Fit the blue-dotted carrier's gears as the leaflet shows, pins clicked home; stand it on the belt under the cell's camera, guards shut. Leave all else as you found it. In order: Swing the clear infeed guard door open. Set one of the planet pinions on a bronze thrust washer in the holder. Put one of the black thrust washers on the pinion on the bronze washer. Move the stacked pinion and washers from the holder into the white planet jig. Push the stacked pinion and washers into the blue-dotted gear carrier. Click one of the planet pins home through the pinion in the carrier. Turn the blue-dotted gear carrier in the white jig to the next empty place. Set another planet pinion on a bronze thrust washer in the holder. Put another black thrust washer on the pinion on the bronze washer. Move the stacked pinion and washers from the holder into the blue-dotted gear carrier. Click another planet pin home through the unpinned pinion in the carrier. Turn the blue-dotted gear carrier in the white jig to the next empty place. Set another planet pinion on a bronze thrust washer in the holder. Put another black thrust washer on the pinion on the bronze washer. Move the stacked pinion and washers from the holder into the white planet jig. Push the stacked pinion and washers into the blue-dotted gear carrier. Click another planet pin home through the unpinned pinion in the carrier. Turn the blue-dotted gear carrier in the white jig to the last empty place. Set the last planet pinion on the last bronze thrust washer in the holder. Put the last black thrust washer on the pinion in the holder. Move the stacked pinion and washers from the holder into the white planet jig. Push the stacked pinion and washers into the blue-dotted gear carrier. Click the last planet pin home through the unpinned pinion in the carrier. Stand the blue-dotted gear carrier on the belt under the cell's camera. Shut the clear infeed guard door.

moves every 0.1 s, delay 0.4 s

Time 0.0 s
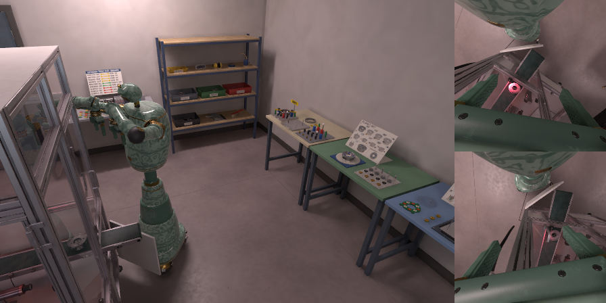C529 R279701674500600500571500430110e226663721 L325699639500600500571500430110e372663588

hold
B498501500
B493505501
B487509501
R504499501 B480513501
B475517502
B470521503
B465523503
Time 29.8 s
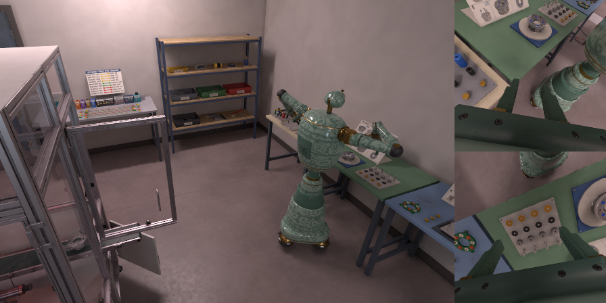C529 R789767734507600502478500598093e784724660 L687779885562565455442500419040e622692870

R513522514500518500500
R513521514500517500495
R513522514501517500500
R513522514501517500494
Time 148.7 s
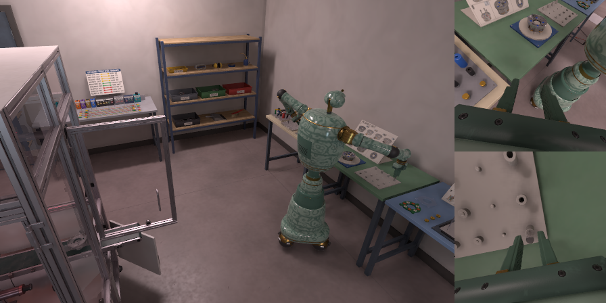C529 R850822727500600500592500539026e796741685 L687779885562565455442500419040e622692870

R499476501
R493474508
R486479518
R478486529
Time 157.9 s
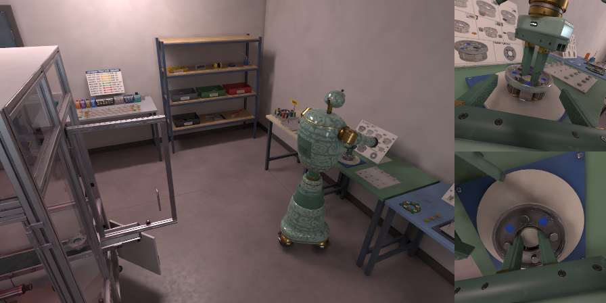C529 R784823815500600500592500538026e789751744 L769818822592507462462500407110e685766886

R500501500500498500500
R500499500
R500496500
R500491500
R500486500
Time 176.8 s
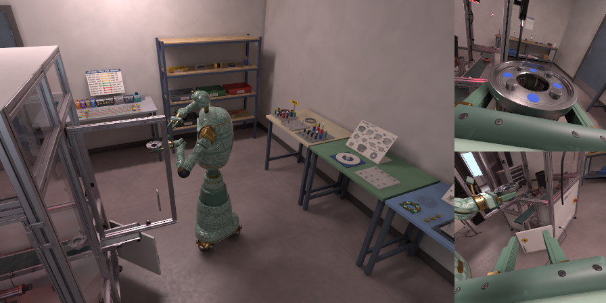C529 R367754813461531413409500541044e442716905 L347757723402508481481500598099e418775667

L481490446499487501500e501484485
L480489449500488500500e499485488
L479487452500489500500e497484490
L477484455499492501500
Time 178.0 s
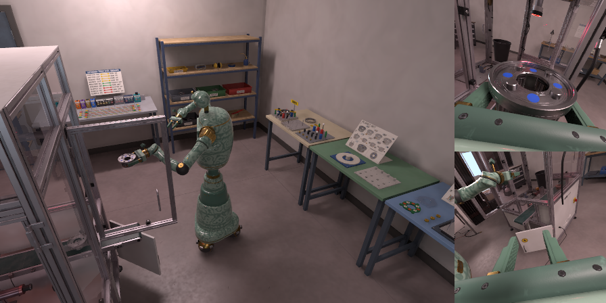C529 R367753812461531413409500541044e442716905 L316748657419513443443500582099e419754648

L474477464
L482479472499499501500
L491482482
L498486492
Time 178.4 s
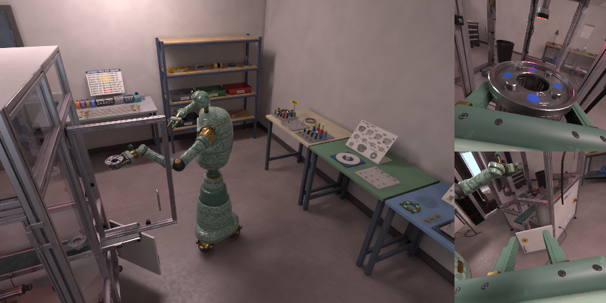C529 R367753812461531413409500541044e442716905 L302742639421514440440500580099e413747649

L502490499
hold
hold
hold
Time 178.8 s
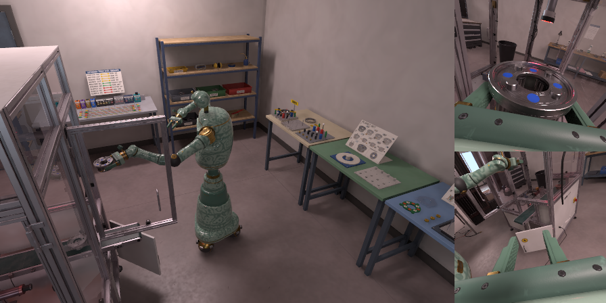C529 R366754812461532413409500541044e442716905 L292737626422515439438500579099e406740653

hold
L503492502
L503491503
L503491503
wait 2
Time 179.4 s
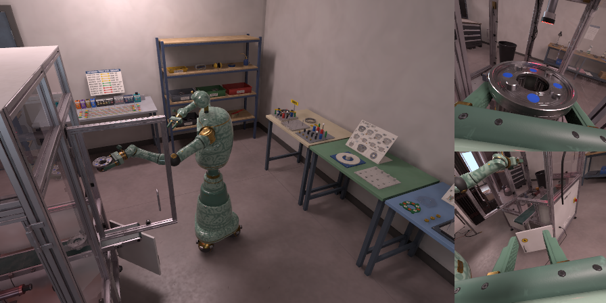C529 R366753812461531413409500541044e442716905 L292736625422515439438500579099e406740653

hold
R502500502 L503495502
R502504502e500504500 L503498502e499503499
R502508501e499508500 L503503502e499509499
R502512501e499511500 L502508502e498516499
R502516501e499514499 L502511502499500501500e498520498
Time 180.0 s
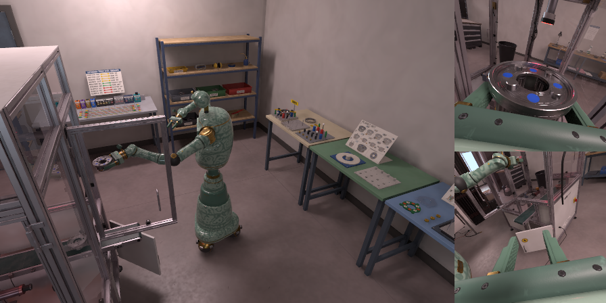C529 R366754812461531413409500541044e442716905 L292735626422515439438500579099e406740653

R502520502e499517499 L502515502e498523497
R502523502500500500500e499519499 L502518501e498525497
R502526501e498521500 L502521501499500501500e499526498
R502522501e498519500 L503518502e499524498
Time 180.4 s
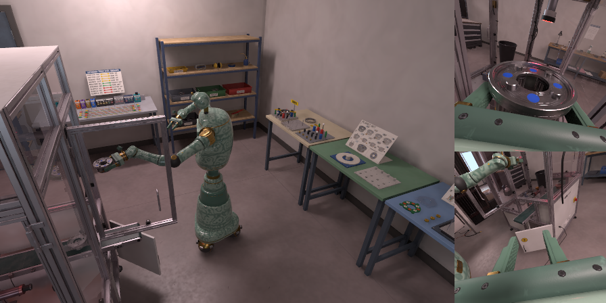C529 R366757812461531413409500541044e441719905 L292739626422515439438500579099e406744653

R502516502e499515499 L502512502e498520497
R503519502e499516499 L502511502e498520497
R503520501e499517499 L503514501e498522497
R502517501e499516499 L502514501e498521496
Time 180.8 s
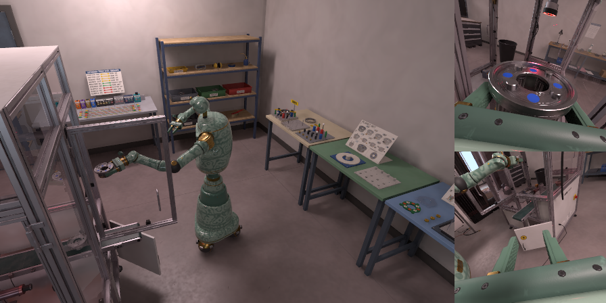C529 R366768812461532413409500541044e440727905 L292750626422515439438501579099e405755652

R502519502e499517499 L502513501e498521496
R502519502e499518499 L502514502e498522497
R502516501e499516499 L502511502e498521497
R502516501e499515499 L503510501e498520496
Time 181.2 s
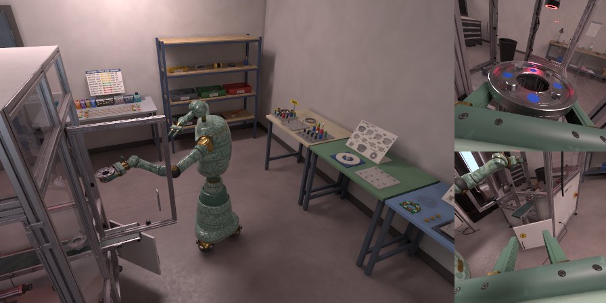C529 R366776812461532413409500541044e440734905 L292759626422515439438501579099e405764650

R502518501e499516499 L503512501e498521496
R502519502e499517499 L502514501499500500500e497522496
R501522502500500499500e498519499 L501515502e497523496
R500523501500500498500e495520499 L502514502e498523496
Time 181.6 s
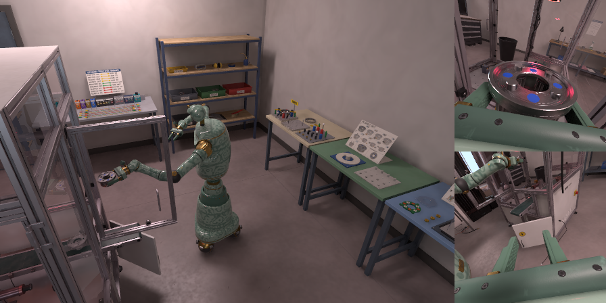C529 R366784812461532413409500541044e440741904 L291767626422515439438501579099e404774649

R498523500500500498500e493519499 L503513502e498522496
R497526501500500498500e491520499 L503514501e498522496
R497526501500500498500e491520499 L502514501e498522496
R498525501500500498500e492519499 L502513501e497522496
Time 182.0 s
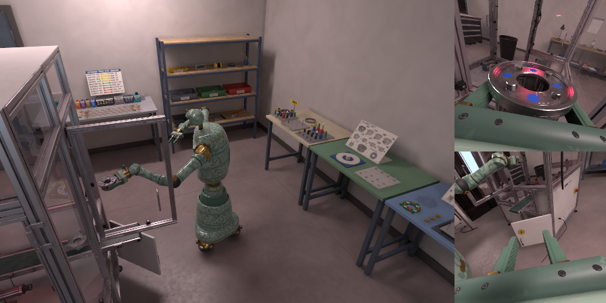C529 R366793812462532414409501541044e439749904 L291776626422516439438501579099e404784647

R498526501500500497500e491519499 L502513501e497522496
R497527501500500497500e490520499 L502514501e498522496
R497526501500500498500e490520499 L502514501e498522496
R497526501500500498500e490519499 L503514502e498522496
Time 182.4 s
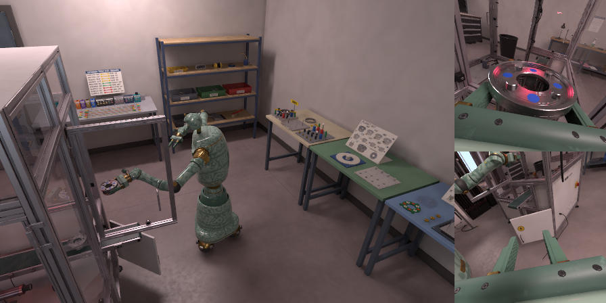C529 R364805812463534414409504541044e436757903 L291784626422516439438502579099e403794645

R498525501500500497500e490518499 L503512501e498521496
R498523500500500497500e491518499 L502510501e497519496
R498524500500500498500e491519499 L502511501e497520496
R497526501500500498500e490519499 L503512501e498521495
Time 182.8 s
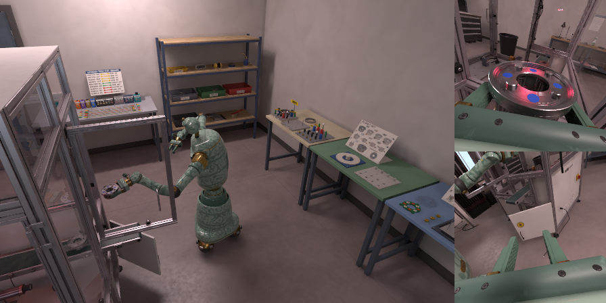C529 R362816812464535414409508541044e432766903 L291793626422516439438502579099e402804644

R497527501500500497500e490519499 L503513501e498522495
R498524501500500497500e491518499 L503510501499500502500e497522496
R499519501500500498500e494515498 L503505501e496520496
R500514501500500499500e495511498 L503501501e496515496
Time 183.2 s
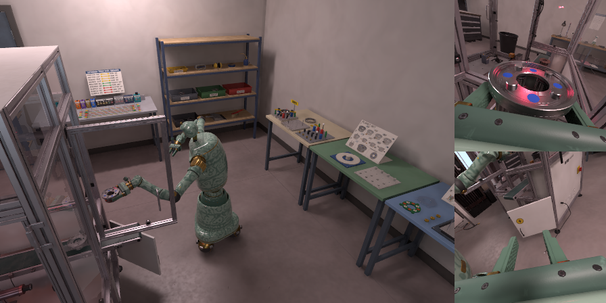C529 R360827811466537414409511541044e428774903 L291801626422516439438501579099e401813642

R500508501e497507499 L503497501e498509498
R501503501500500500500 L503493501499500502500e500503500
Le501500500
hold
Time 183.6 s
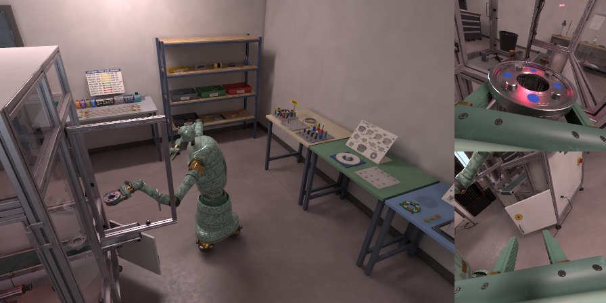C529 R358838811467539414410515541044e424781902 L292808626422515439438501579099e401822640

hold
hold
L503494502e501496498
Le502486494
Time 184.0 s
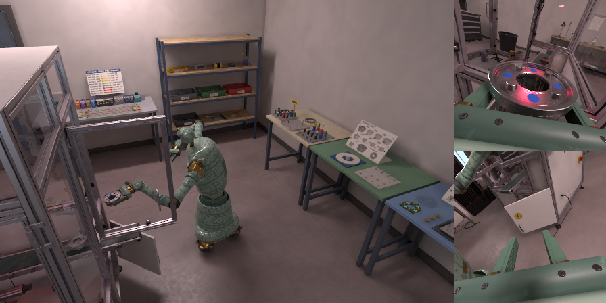C529 R358840811467539414410515541044e423783902 L292808626422514439438501579099e400825639

Le503477490
Le503474490
Le503475492
Le503475493
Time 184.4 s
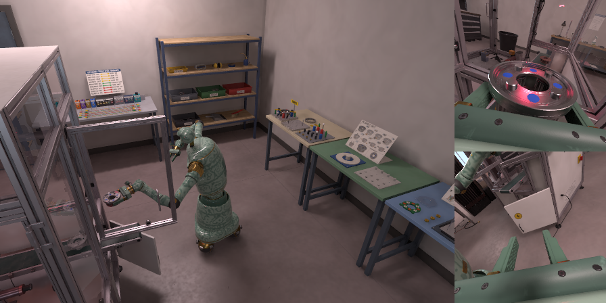C529 R358840811468539414410516541044e423783902 L292809626422515439438501579099e400824639

L503492501e501477495
Le501478496
Le500478497
L502491501e500478498
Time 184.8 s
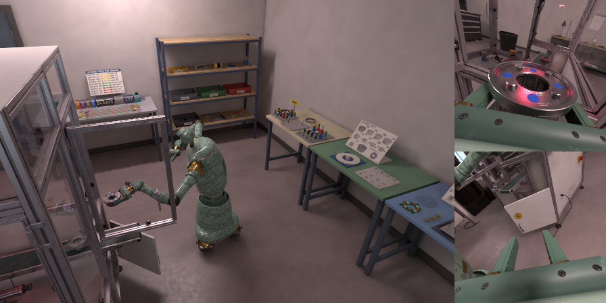C529 R358840811468539414410516541044e423783902 L292809626422515439438501579099e402814635

Le500479499
Le499479500
Le500479500
Le499480501
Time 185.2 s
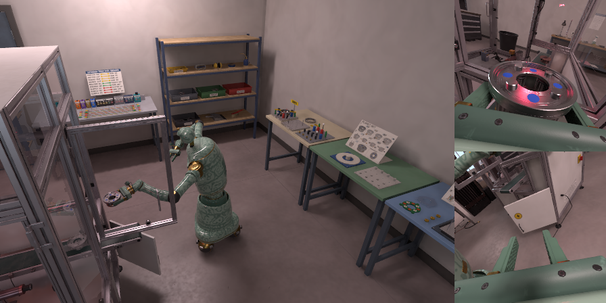C529 R358841811468539414410516541044e423783902 L292809626422515439438501579099e402805633

Le498479502
Le497479503
L503490501e498482503
hold
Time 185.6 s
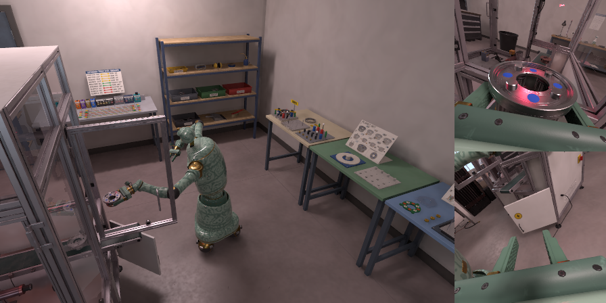C529 R358841811468539414410516541044e423783902 L292809626422515439438501579099e402796633

hold
hold
hold
hold
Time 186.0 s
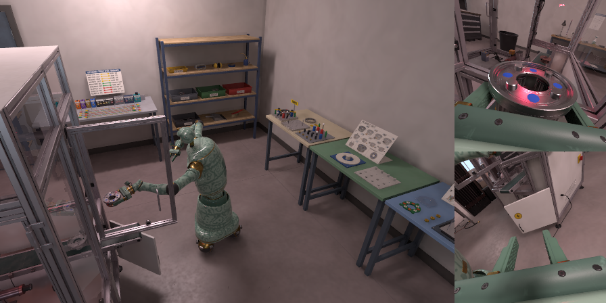C529 R358840811468539414410516541044e423783902 L292809626422515439438501579099e402788634

hold
B502500500
B503500500
B504501500
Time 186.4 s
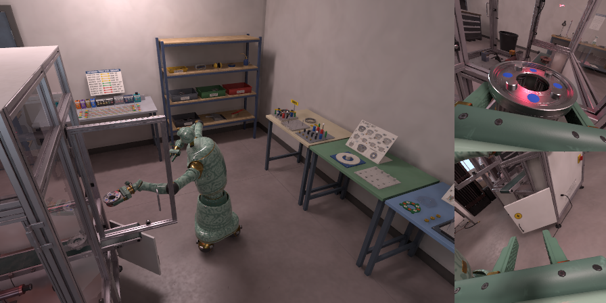C529 R358841811468539414410516541044e423783902 L292809626422515439438500579099e402787634

B505502500
B506502500
B507502500
B508502500
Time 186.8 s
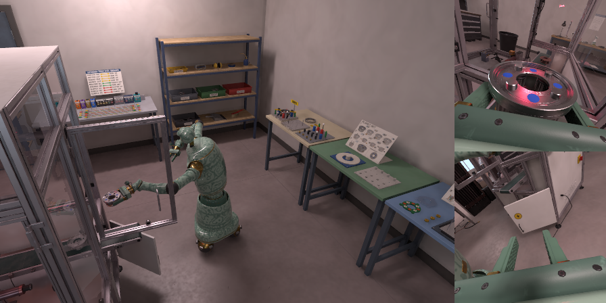C529 R357840811468539414410516541044e422783902 L292808626422515439438500579099e401787634

B510502500
L502494501 B511502501
B512503501
B513504500
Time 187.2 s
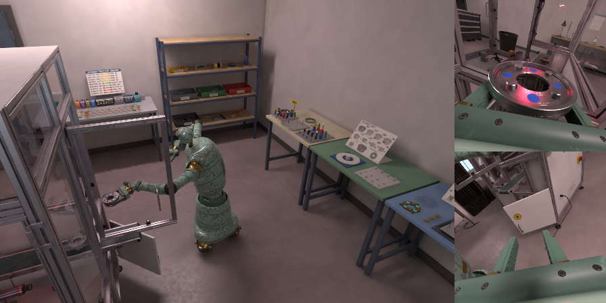C529 R355841810468539414410516541044e420783901 L289809625422515439438500579099e399787633

B514504500
B515504501
B516504501
B517504500
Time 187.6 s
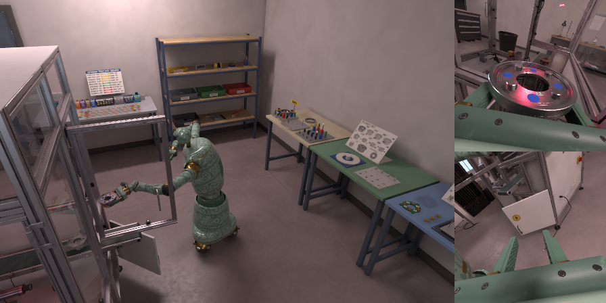C529 R350841808468539414410516541044e415783899 L285809623422515439438500579099e394787631

B517504500
B518505501
B519505501
B521505501
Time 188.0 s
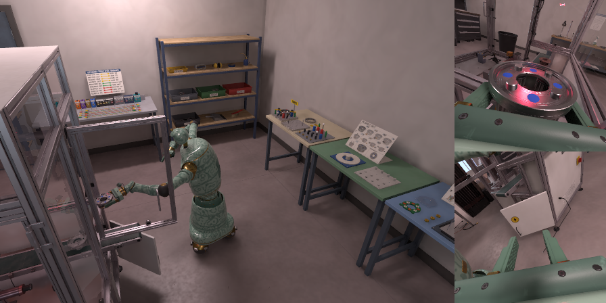C529 R344841806468539414410516541044e409783897 L279809620422515439438500579099e388787629

B521505500
B522505500
B522506501
B523506501
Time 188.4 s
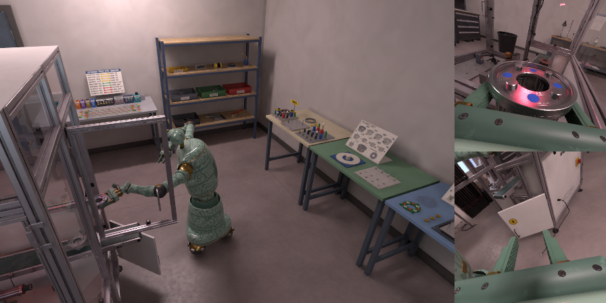C529 R336840803468539414410516541044e401783894 L272809617422515439438500578099e381787626

B524506501
B524506501
B524506500
B525506500
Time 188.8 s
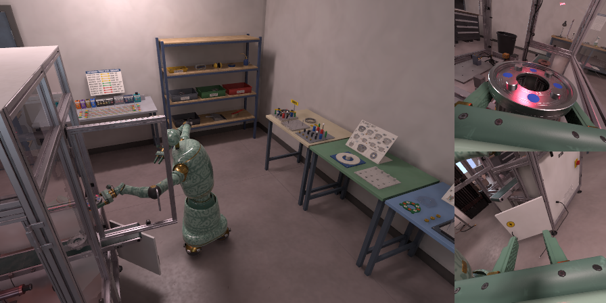C529 R327841799468539414410516540044e391783890 L262808614423515439438500578099e372787623

B526507501
B526507501
B526507501
B526506501
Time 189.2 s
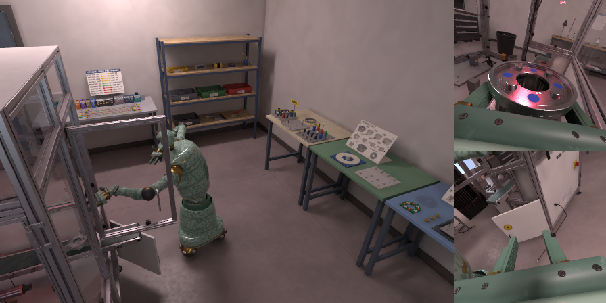C529 R317840795468539414410516540044e381783887 L253809609423515438438500578099e362787619

B527506501
B527507501
B526507501
B526507501
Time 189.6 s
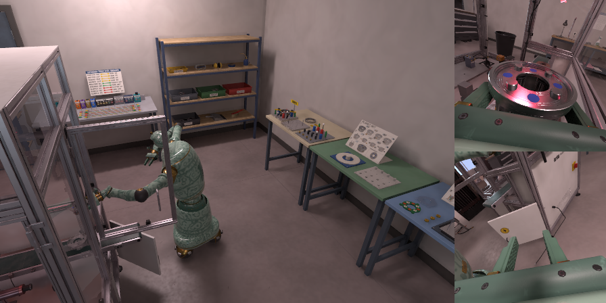C529 R306841791468539414410516540044e370783882 L242809605423515438438500578099e352788615

B527507501
B527507500
B526506500
B526506501
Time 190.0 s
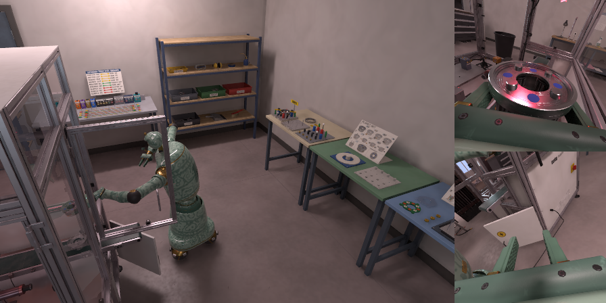C529 R295841786469539414410516540044e359783878 L231809600423515438437500578099e341787610

B526507501
B526507501
B525506501
B524506501
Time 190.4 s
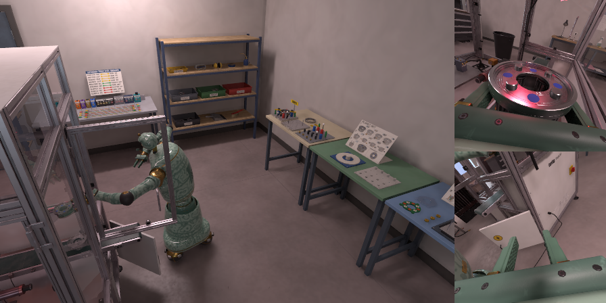C529 R284841782469539413410516540044e347783874 L221809596423515438437500578099e330787606

B524506500
B523506501
B523506501
B523506501
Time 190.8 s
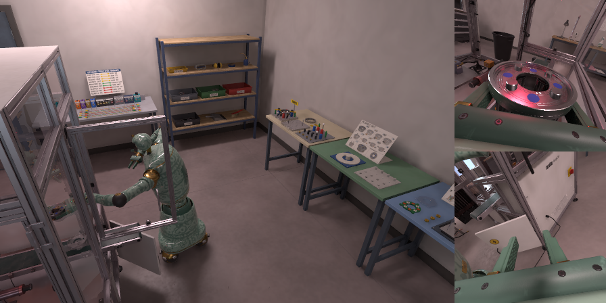C529 R273841778469539413409516539044e336783870 L210809591423515438437500578099e320787602

B522506500
B521505500
B520505501
B520505501
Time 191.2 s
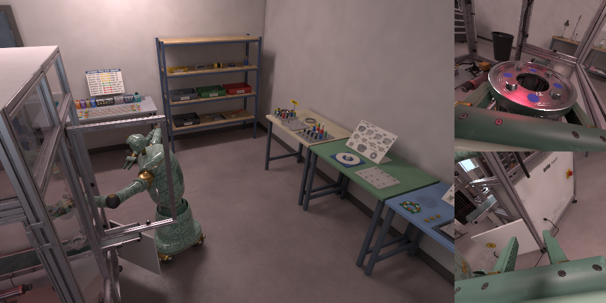C529 R263841774469539413409516539044e326783866 L201809587423515437437500577099e310787598

B519505501
B518504501
B517504500
B516504500
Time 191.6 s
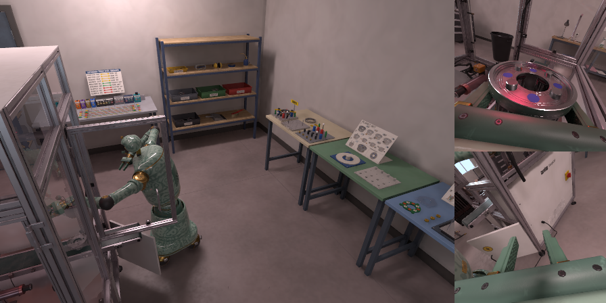C529 R254841770470539413409516539044e317783862 L192809583424515437437500577099e302787594

B515504500
B514504501
B513503501
B512503500
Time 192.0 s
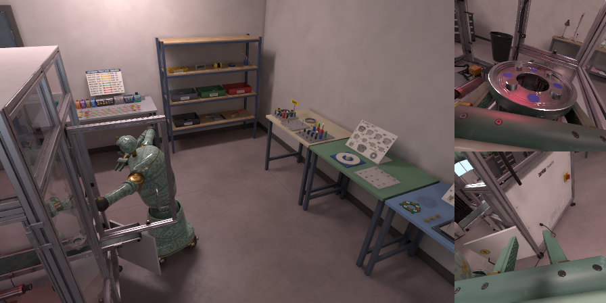C529 R246841767470539413409516539044e309783859 L185809580424515437437500577099e294787591

B511503500
B510503500
B509502500
B507502500
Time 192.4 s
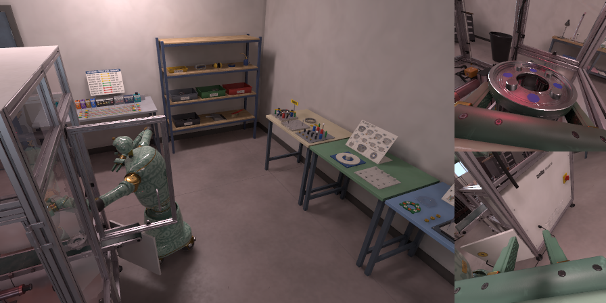C529 R240841764470539413409516539044e303783857 L179809577424515437436500577099e289787589

B506501501
B505501501
B504501500
B503501499
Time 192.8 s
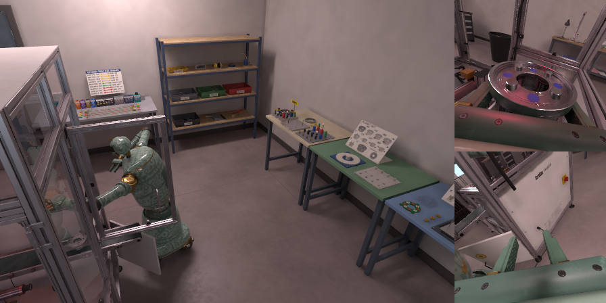C529 R236841763470539413409516539044e299783855 L175809576424515437436500577099e284787587

hold
hold
hold
hold
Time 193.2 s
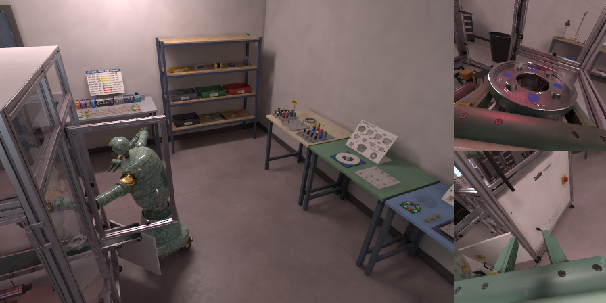C529 R234841762470539413409516539044e296783854 L173809575424515437436500577099e282787586

hold
L498509493500500500500
L494523484501501499500
L492531479501501498500
L493529479501500498500
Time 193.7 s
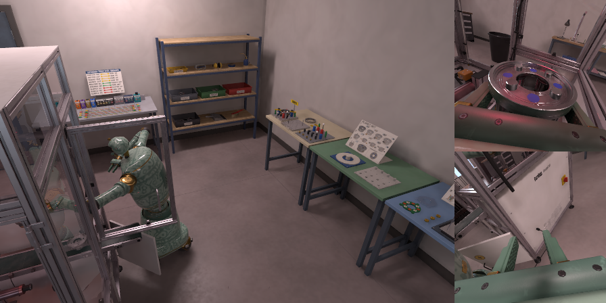C529 R233841762470539413409516539044e296783854 L173809575424515437436500577099e282787586

L494528480501500498500
L494528481501501499500
L493529480501500499500e487509507
L493528480502500498500
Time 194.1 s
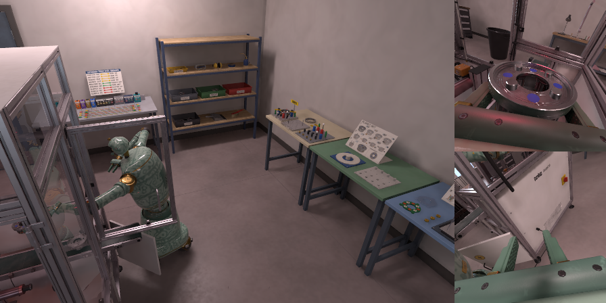C529 R233841762470539413409516539044e296783854 L169819568423519438437500578099e280790587

L494527481501500498500
L495529480501500498500
L495529482501500498500
L496527484501500499500
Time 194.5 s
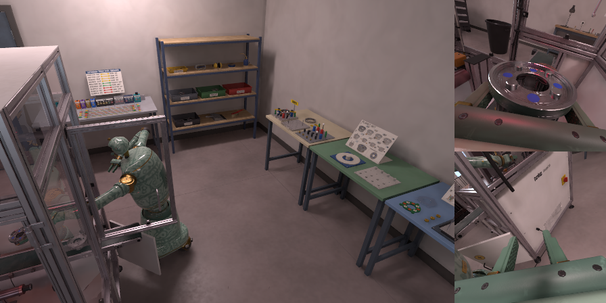C529 R233840762470539413409516539044e296783854 L165834559424523440438500579099e275795589

L499520491500500500500
L502512495
L503508498
L504508499
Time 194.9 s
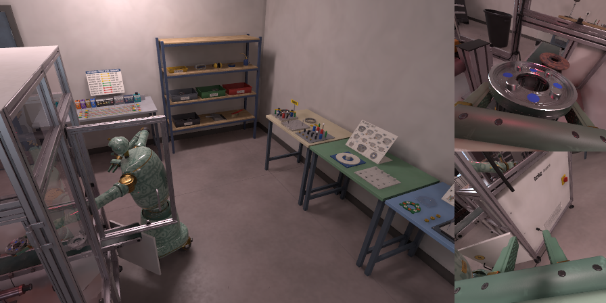C529 R233841762470539413409516539044e296783854 L161849550424529441439500579099e267802594

L503504501
hold
hold
hold
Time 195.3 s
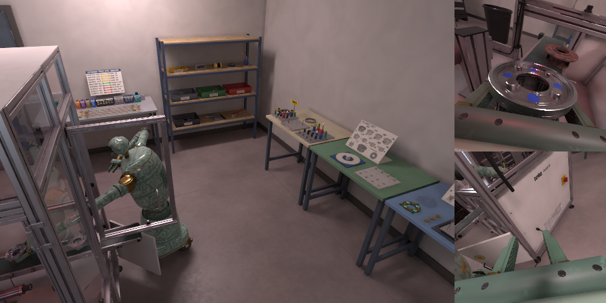C529 R233841762470539413409516539044e296783854 L159859547424530442439500579099e263809598

hold
hold
L502492500
L501492499
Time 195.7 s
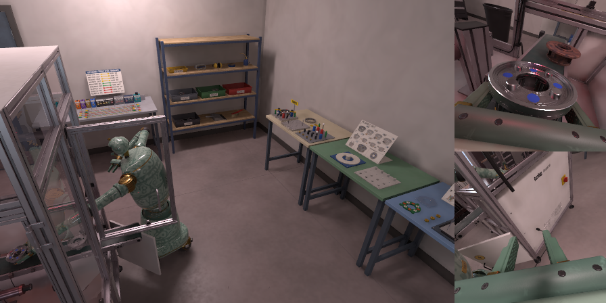C529 R233841762470539413409516539044e296783854 L160861547424530442439500579099e263811599

hold
hold
L502493502
hold
L501495502
